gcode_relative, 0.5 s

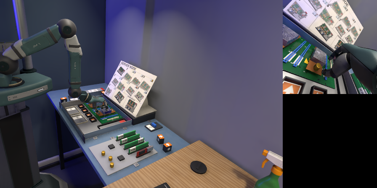R 326 410 905, 18 25 -95, 54 78 31, 24, tips 15 20 124, 15 74 125, 6 43 74. Base. Camera 1090 -450 1548, -45 80 -40, 85 52 9

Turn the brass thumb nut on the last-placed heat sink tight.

G91 G1 X-25.3 Y22.4 Z-5.9 A-0.1 B-0.2 C4.0 S24.3
